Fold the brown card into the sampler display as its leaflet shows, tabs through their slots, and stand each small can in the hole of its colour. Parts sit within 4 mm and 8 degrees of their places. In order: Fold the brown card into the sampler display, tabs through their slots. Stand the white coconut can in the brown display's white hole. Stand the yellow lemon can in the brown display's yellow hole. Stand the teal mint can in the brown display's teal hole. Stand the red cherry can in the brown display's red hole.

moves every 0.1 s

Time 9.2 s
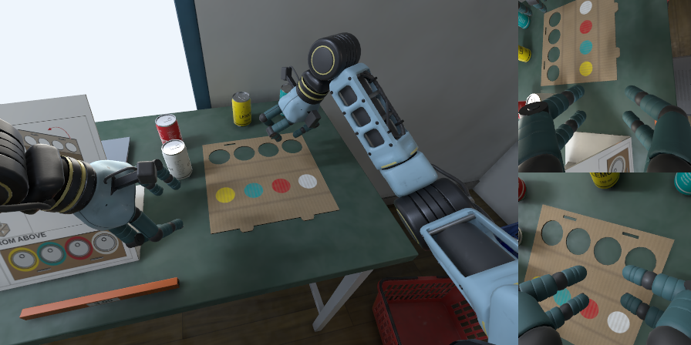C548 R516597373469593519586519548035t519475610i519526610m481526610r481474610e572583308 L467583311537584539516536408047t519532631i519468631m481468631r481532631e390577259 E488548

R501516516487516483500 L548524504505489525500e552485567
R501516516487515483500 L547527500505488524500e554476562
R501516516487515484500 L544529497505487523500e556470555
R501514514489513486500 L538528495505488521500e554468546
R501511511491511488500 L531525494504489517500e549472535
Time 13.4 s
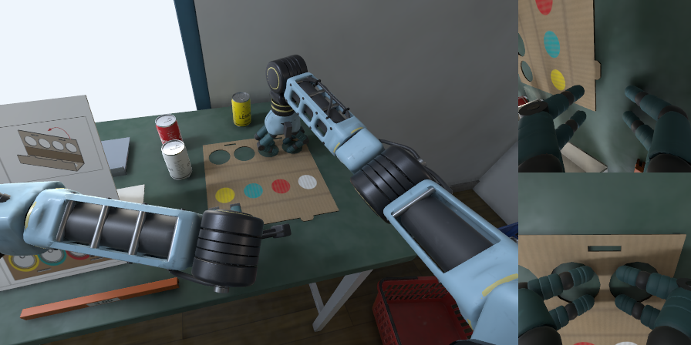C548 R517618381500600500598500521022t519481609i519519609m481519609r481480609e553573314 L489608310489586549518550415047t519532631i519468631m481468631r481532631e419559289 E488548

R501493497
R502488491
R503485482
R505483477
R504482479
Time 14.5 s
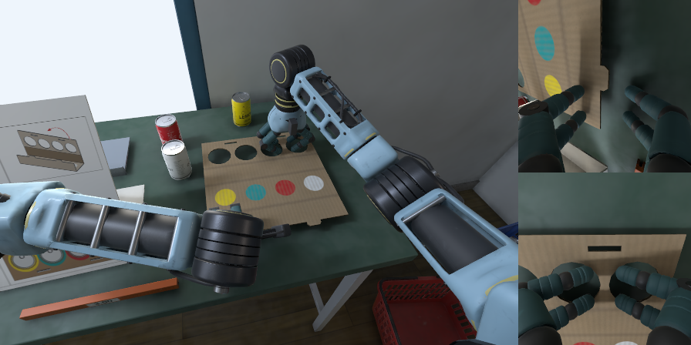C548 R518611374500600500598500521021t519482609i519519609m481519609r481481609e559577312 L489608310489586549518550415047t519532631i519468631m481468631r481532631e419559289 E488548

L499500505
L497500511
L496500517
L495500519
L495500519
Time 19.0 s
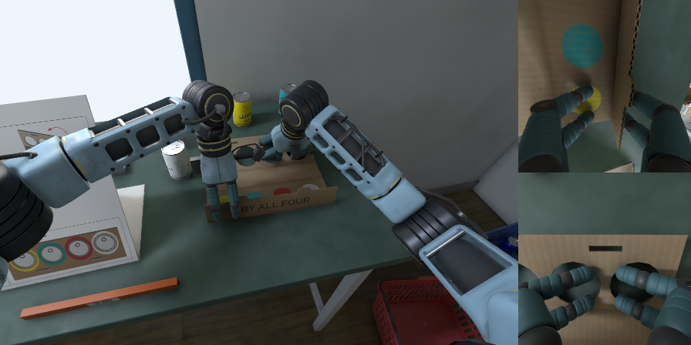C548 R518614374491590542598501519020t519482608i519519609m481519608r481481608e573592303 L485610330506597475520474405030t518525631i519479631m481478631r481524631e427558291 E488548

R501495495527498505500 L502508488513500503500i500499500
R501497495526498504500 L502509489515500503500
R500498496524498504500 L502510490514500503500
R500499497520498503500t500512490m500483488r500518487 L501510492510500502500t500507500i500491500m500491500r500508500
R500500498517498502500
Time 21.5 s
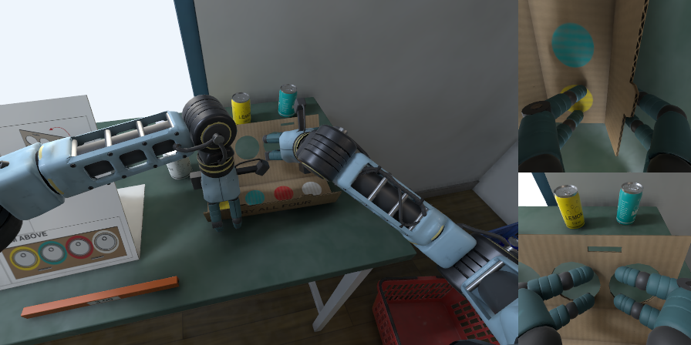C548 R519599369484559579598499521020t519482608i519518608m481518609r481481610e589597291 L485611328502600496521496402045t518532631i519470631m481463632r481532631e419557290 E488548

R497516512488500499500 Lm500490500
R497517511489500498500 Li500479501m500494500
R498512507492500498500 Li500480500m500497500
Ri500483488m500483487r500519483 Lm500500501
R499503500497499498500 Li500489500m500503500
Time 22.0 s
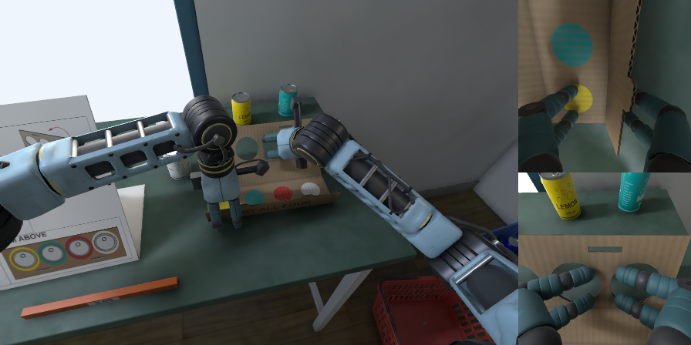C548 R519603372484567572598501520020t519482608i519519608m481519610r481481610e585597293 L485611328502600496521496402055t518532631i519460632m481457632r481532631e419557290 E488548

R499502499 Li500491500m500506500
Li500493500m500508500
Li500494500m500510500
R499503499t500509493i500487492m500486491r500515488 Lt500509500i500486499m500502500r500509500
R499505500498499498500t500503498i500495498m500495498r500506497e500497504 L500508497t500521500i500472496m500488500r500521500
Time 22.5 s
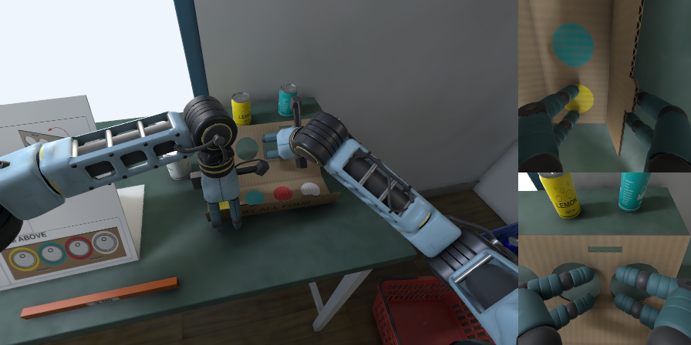C548 R519604372484568572598501520020t519482608i519519608m481519610r481481610e585597293 L485611328502600497521496402058t518536632i519461632m481458631r481535631e419557290 E488548

R498507501495499497500t500499500i500501500m500501500r500499500 L500507496t500527500i500461493m500478499r500528500
R497510502491499497500t500497500i500503500m500504500r500497500 L500507495i500460491m500475498r500522500
R497513504489499496500t500495500i500505500m500506500r500494500 L500506495i500486497m500474497
R497513504489499497500t500492503i500508503m500509502r500491502 L500504494i500507502m500475495
R497511504490499497500i500508503m500509502r500494501 L500501494i500515505m500481495
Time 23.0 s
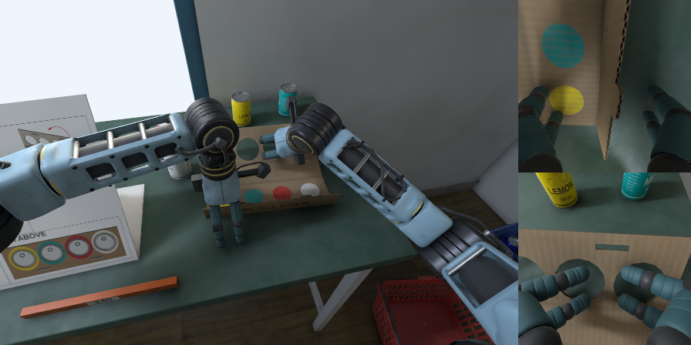C548 R518607373486576563598500521033t519476609i519526610m481523609r481475611e583595296 L486612326501600496521495402111t518560631i519430628m481434630r481559632e419557290 E488548

R498507502493500498500i500507503m500509503 L501495492498500499500
R499503500495500498500 L501489490500500500500i500509503m500494498
R501494496t500499501m500506502 L501482490501498500500i500507503m500502501
R501485493499497498500i500500499m500502500 L501474491502495499500i500504501m500510503
R501478497500490494500i500499499m500500499 L501464492503491498500i500501501m500512504
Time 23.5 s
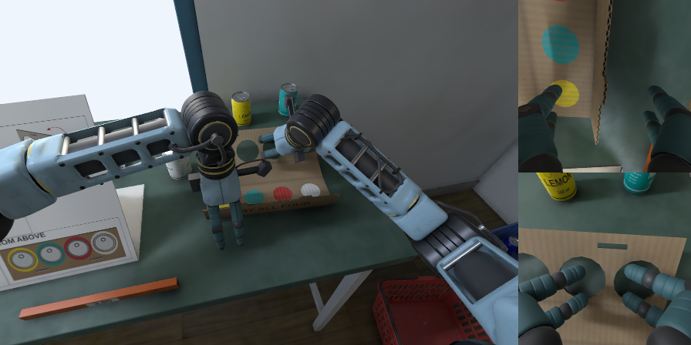C548 R518606372487580559597499522039t519473611i519528612m481528612r481473611e581594298 L486606323502600496524496403102t518560631i519441631m481431629r481560631e418556289 E488548

R500476504501482488500m500499499 L502457493505486497500i500499500m500510503
R499477510502475483500 L504459498508480496500
R498478514502471481500 L506467502510474494500
R498478515502470480500 L507477507512471493500m500502500
R498478516502470480500 L508484510513469493500
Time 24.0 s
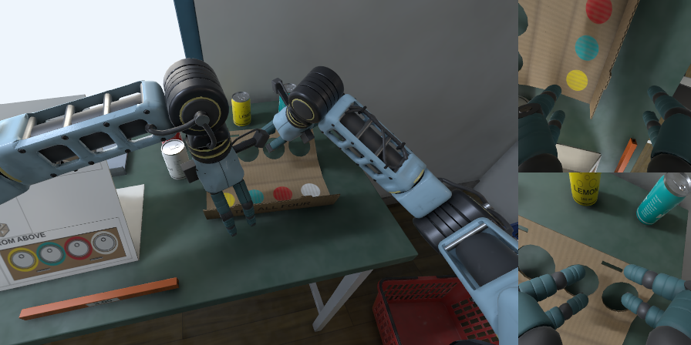C548 R518598377486582556582478553038t519473611i519527612m481527611r481473611e580587304 L488593323508599510551504414103t518560631i519440631m481439631r481560631e415550288 E488548

R498478516502469480500e496472517 L507488511513468493500
R498479516502470480500e496472516 L508491511513468493500
R498481515502471482500 L508491512513468493500
R498483513502475484500 L509492512513469493500
R498487508501482489500 L508492511512471493500
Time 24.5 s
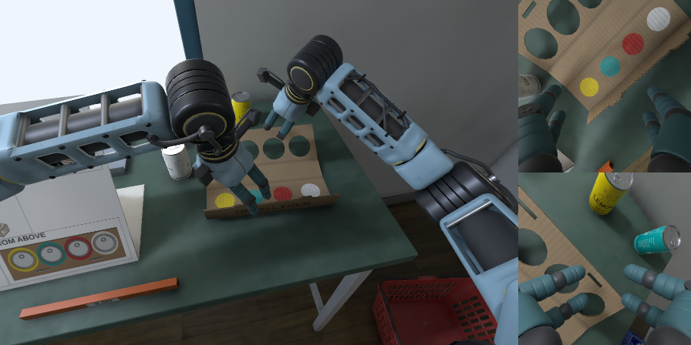C548 R517591383486584553549460577038t519473611i519527612m481527611r481473611e579577309 L491589329508595530582511444103t518560631i519440631m481440631r481560631e415548288 E488548

R499492504 L507493509511474494500
L505495505508482496500
hold
L501499500502496499500
hold
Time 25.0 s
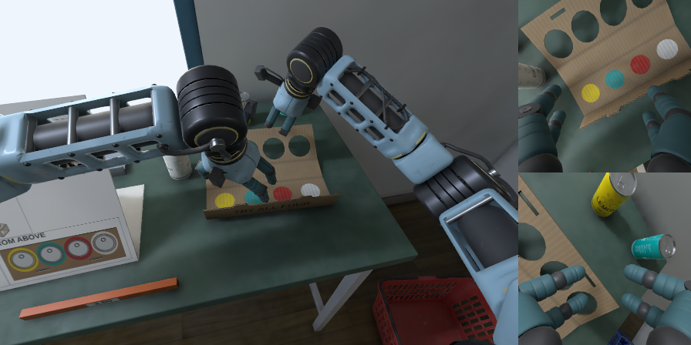C548 R517590384486584552543458580038t519473611i519527612m481527611r481473611e578575311 L493588331505592539592511463103t518560631i519440631m481440631r481560631e417547288 E488548

hold
hold
R499501505501497498500t500503498i500497498m500497498r500503498 L503501502502496499500t500506500i500494500m500494500r500506500
R499503511501494495500 L507503506503492498500
R498505520501489491500i500497498m500497498r500503498 L513506511506487496500
R498506526501486489500t500503499i500497499m500497499r500504499 L517508515508483495500
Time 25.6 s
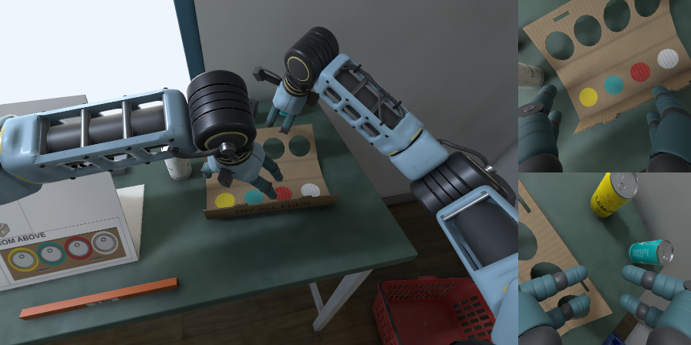C548 R516591388487585552535455582033t519476609i519525610m481524609r481476609e577574311 L495589334504591542595510471111t518566631i519434631m481434631r481565631e420547289 E488548

R497507531501483487500t500504500i500497499m500496500r500505500 L520509518510480495500
R497508533501482487500t500505500i500496499m500495500r500505500 L522509519510478494500
R497509534501481486500t500505500i500494500m500495500r500505500 L523510519511477494500
R497511532502481486500t500505500i500495500m500495500r500505500 L523511519511477494500
R498515527502483487500t500505500i500495500m500495500r500505500 L520518519511479494500
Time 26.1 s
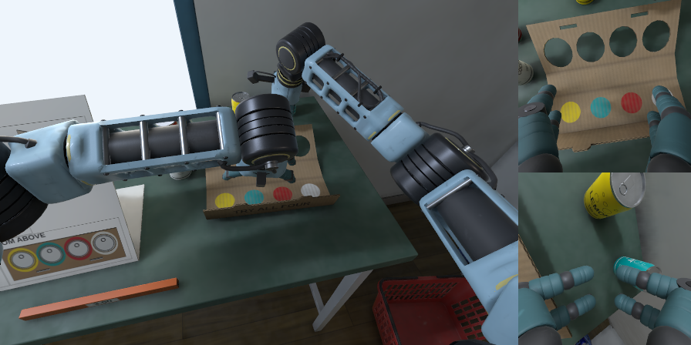C548 R515595400490586549506451587020t519483609i519519609m481518609r481483609e568568315 L504593341496584554600504501111t518566631i519434631m481434631r481566631e431549292 E488548

R498521520502485488500t500505500i500495500m500495500r500505500 L516525518509483495500
R499525512501488491500t500505500i500495500m500495500r500505500 L510533515507488497500
R499527506501491493500t500505500i500495500m500495500r500505500 L505538511505494498500
R499519501501494496500t500505500i500495500m500495500r500505500 L501535507
Rt500505500i500495500m500495500r500505500 L499530503503500500500
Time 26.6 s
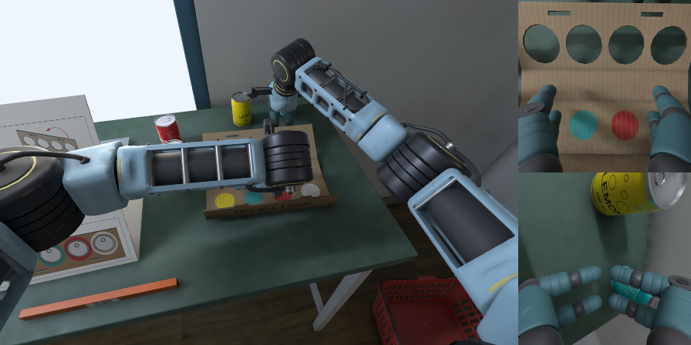C548 R515604405493587549489450586006t519490609i519512609m481511609r481490609e562568315 L507605347491580559599500514111t518566631i519434631m481434631r481566631e438555293 E488548

R500502494500499499500t500505500i500495500m500495500r500505500 L499522500
R501497490499500499500t500505500i500495500m500495500r500505500 L500516499503500500500
R502493486498500499500i500495500m500495500r500504500 L500510498505500500500
R502489484497500499500t500501499i500498499m500498499r500502499 L500506497508500501500
R502485482496500499500t500502498i500497498m500497498r500503498 L499506496513500502500
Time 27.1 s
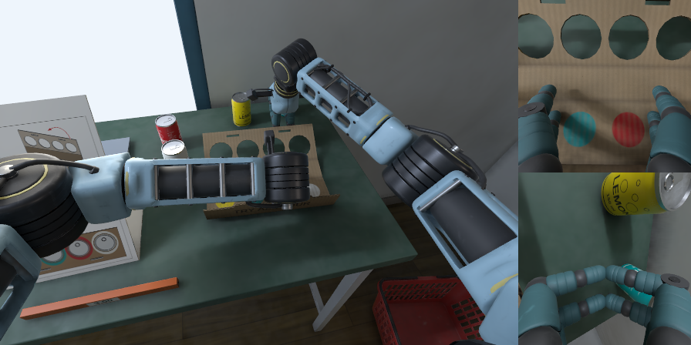C548 R516602402493588548487452587000t519494610i519508610m481507610r481494609e565569315 L507609348491576564599500514111t518566631i519434631m481433631r481566631e439557294 E488548

R502481479495500499500t500503498m500497497 L499506496518500503500
R503476472494500500500t500505497i500494496m500494495r500505496 L500507495521500503500
R504473464493500499500t500508494i500488491m500488490r500511491e518494499 L500507495523500503500e509501499
R506473456492500499500t500511490i500483484m500483484r500516484 L500508496520500503500e512497501
R507475449492500499500t500511490i500483484m500483484r500516485 L499508497516500503500e513495501
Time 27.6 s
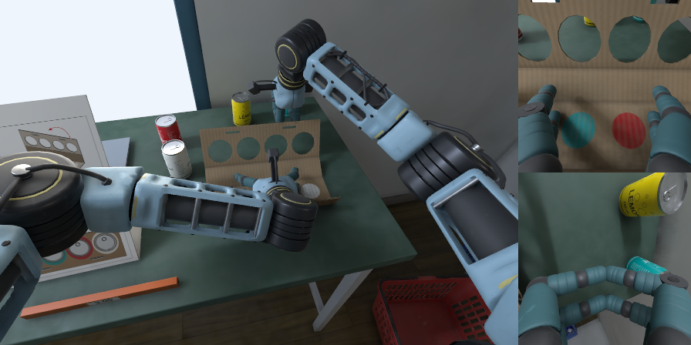C548 R517593389494591541487459590000t519496608i519506608m481506608r481496608e570567316 L508609346488555583599500514111t518566631i519434631m481433631r481566631e441557294 E488548

R508481445492500499500
R508487442492500499500i500484485 L498507500505500501500m500502501
R508495443492500498500e523505492 Lr500500499
R508502446491500498500e525500492
R507507454492501498500e524495493
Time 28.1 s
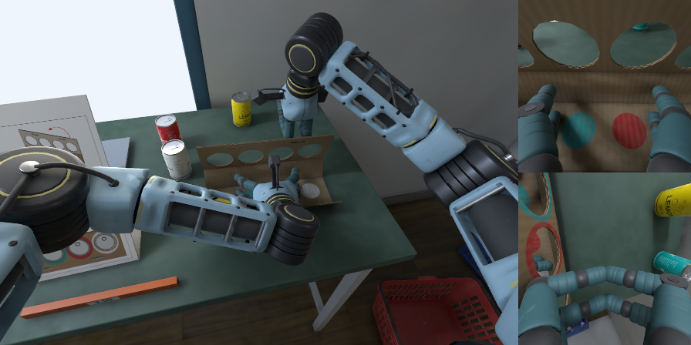C548 R520589368495595532486468594000t519497608i519506608m481506608r481496608e580569313 L507609346488550586599500514111t518566631i519434631m481433631r481566630e443555294 E488548

R506511461492500499500e521493494 L499507501
R505513467493500499500e520492494 Lr500499501
R504516472493500499500e518493494 Lm500503502
R503517477494500499500e513496495
R502516482494500500500
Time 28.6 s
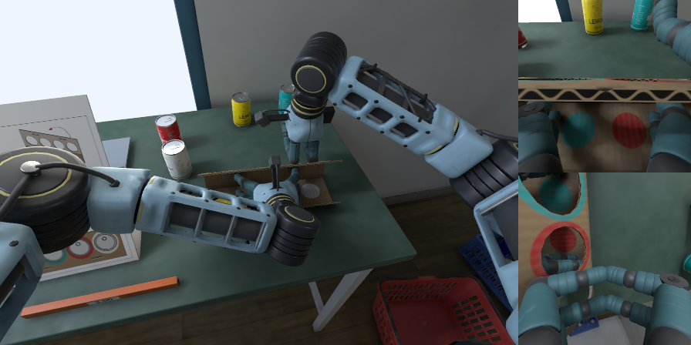C548 R522595356497597523486476596000t519497608i519506608m481506608r481496608e588566311 L508609346488549586599500514111t518566631i519433631m481433631r481566631e443555295 E488548

R501511488496500500500 Lt501500500m500503501
Li500501500
Lm500504501
Lr500499501
Li500501500
Lt502500499
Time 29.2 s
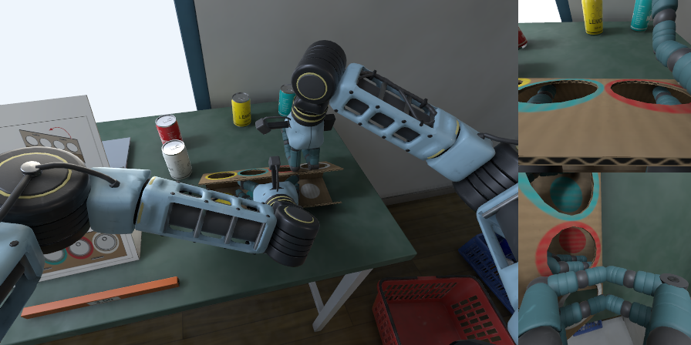C548 R523597354497598520486480597000t519497608i519506608m481506608r481496608e589567310 L507609346488549586599500514111t518566631i519434631m481433631r481566631e443555295 E488548

R500501500500500500500
R500502497494500499500e497495503
R501503494487500498500e494490506 Le503498499
R501504492480500497500e490485508 Lm500505501
R501504491477500497500e489484508 Lt501499501
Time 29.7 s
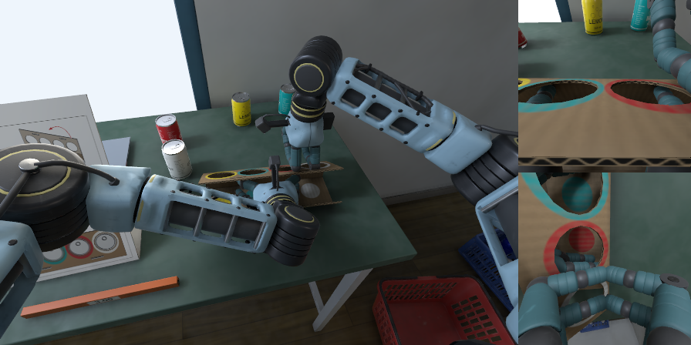C548 R523598351499600506486494599000t519497608i519506608m481506608r481496608e588565311 L508609346488549586599500514111t519567630i519433631m481433631r481566631e443554295 E488548

R501505490476500497500e486484509
R501506489475500497500e485487508 Li500502501m500505502
R501507488475500497500e484488508
R501507489476500497500e484489507 Lt500498501
R501508493480500497500e484493506 Lm500506503r500498500
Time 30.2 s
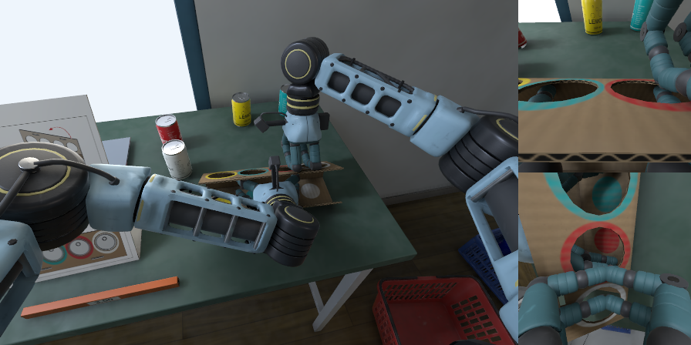C548 R524600346504596473486527595000t519497608i519506608m481506608r481496608e582559314 L508609346488549586599500513111t519567631i519433631m481433630r481566631e443554295 E488548

R501509497485500498500e486495505
R500511501e491496503
R500512503e495496502 L499506500t500498501
R499510503e498496501 L500499492498500500500i500502501e501492501
R500507502502500500500t500510492e502495500 L501491481497500499500t499498501
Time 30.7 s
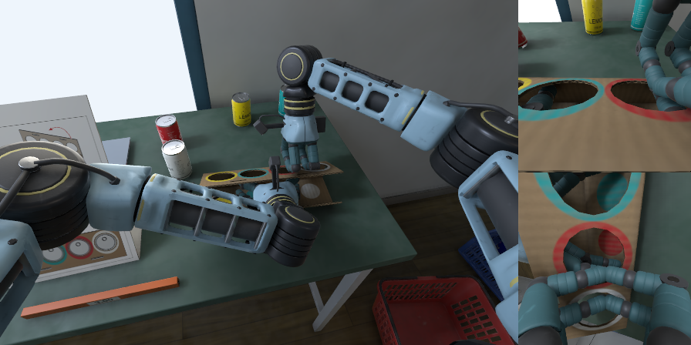C548 R524602346505593463487538592000t519497608i519506608m481506608r481496608e578557316 L508609345488550586599500514111t519565631i519435631m481434632r481566631e444554294 E488548

Re504495499 L501478466495500499500m500506502
R500505499504500500500i500485487m500484486 L500466453492500498500t499501500i500499500r500499501e493473499
R500505499504500500500 L494463446487499498500t500501499m500499499e487469498
R500505499504500500500 L489467443483499498500t500501499m500496498r500501500e482471497
R500505499505500500500 L489478445480499498500m500495498
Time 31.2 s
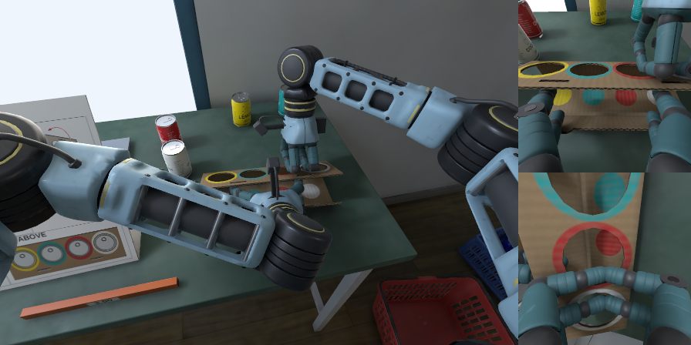C548 R523603346504594467486534593000t519496608i519506607m481505608r481496608e579555315 L506598327490562578599499514111t518566631i519434632m481437632r481565632e440544294 E488548

R500505499506501500500 L492490450479500498500
R500505499508501501500 L496506461483500499500m500497499
R500505499509500501500 L498518474
R500505499510500501500 L499527489m500499500
R500505499510500501500 L499530501
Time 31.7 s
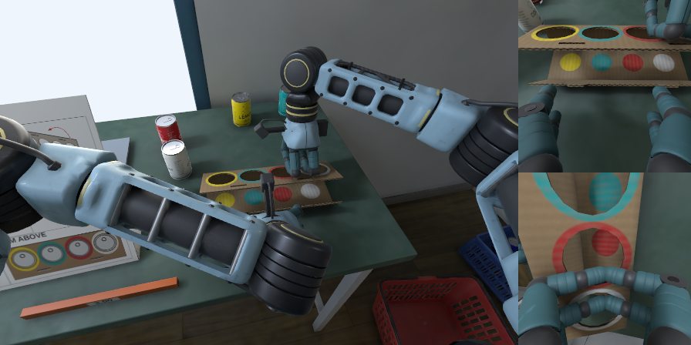C548 R524603346503597476486524596000t519496608i519506608m481506608r481496608e583555314 L505602315491574566599500514111t518566631i519434631m481434631r481566631e437545294 E488548

R500505499511500501500 L498527509
R500505499511500502500 L497521512
R500505499511500501500 L497513513501500500500
R500504499510500501500m500484485 L498506513504500500500
R500504499509500501500 L498502512507500500500
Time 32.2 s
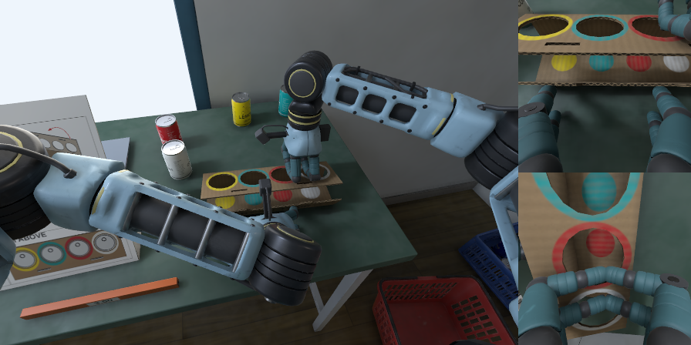C548 R524604346502599489486511598000t519497608i519506608m481506608r481496608e587555312 L504609320490573567599500514111t518566631i519434631m481433631r481566631e437548294 E488548

R500504499507500501500 L498500511509500501500
R500503500505500501500i500484486 L498500510510500501500i500500499
R500503500 L498500508510500501500
R500503500502500500500 L499500506
hold
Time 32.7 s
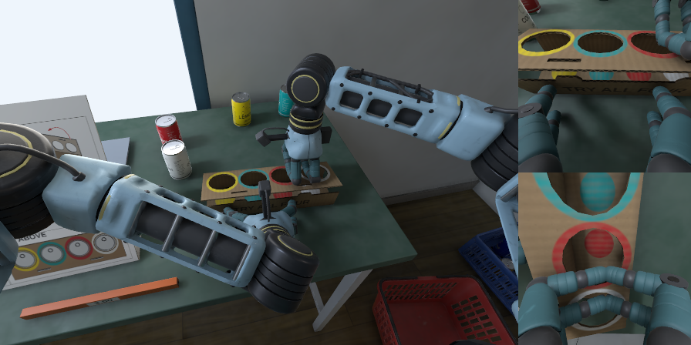C548 R524605346500600494486506599000t519496608i519506608m481506608r481496608e589555311 L504609323490565575599500514111t518566631i519434631m481434631r481566631e439548294 E488548

hold
Lt501500501
Li500500501
hold
Lt501500500
R500502500501500500500 L499500500500500500500
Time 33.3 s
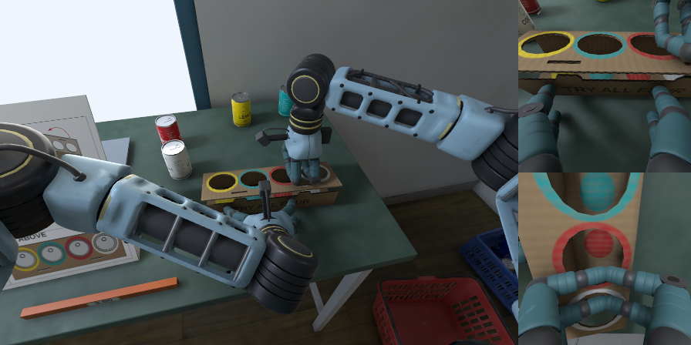C548 R524605346501600494486506599000t519496608i519506608m481506608r481496608e589555311 L504609324490564576599500514111t518566632i519434631m481433631r481566631e439547294 E488548

R500503500503501500500
R500503500505501500500 L499500501
R500504500507501501500e506499497 L499500502
R500504500507500501500e508498496 L499500502500500500500
R500504500507500501500 L499500502
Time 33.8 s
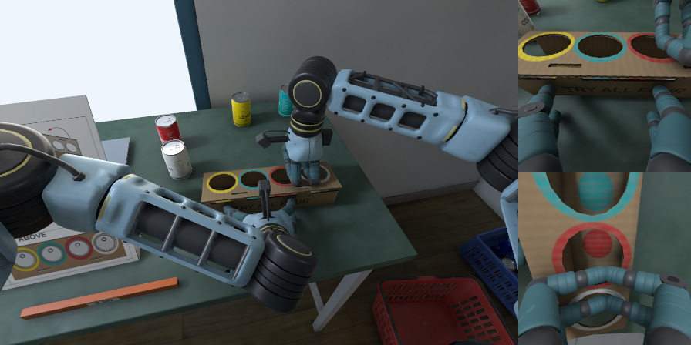C548 R524605346500600500487500599000t519497608i519506608m481506608r481496608e591555310 L504609324490564576599500513111t519566631i519434631m481434631r481566631e439547294 E488548

R500504500507500501500 Lt501500499
R500504500507500500500
R500504500507500500500
R500504500506500500500 L500499500
R500504500506500501500
